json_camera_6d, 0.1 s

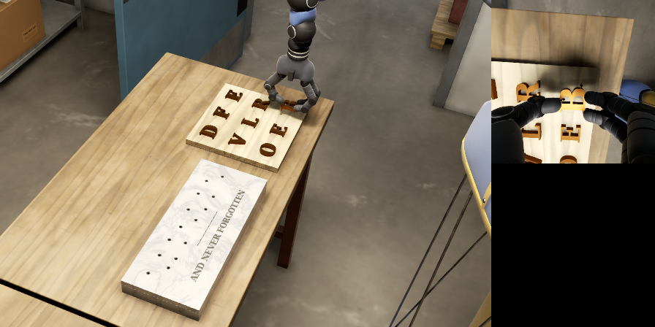R 132 -176 1875, -8 73 68, 93 30 -21, 35, tips 0 -30 159, 15 27 160, -15 27 160. Base. Camera 1182, 8 -72 -69
{"arm": {"position": [0.132, -0.176, 1.875], "rotation": [0.356, -0.619, 0.700, 0.931, 0.299, -0.209], "gripper": 0.035, "thumb": [0.000, -0.030, 0.159], "index": [0.015, 0.027, 0.160], "middle": [-0.015, 0.027, 0.160]}, "base": [0.000, 0.000, 0.000]}

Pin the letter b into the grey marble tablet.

{"arm": {"position": [0.133, -0.179, 1.872], "rotation": [0.356, -0.620, 0.699, 0.931, 0.297, -0.211], "gripper": 0.020, "thumb": [0.000, -0.023, 0.155], "index": [0.015, 0.020, 0.158], "middle": [-0.015, 0.021, 0.158]}, "base": [0.000, 0.000, 0.000]}
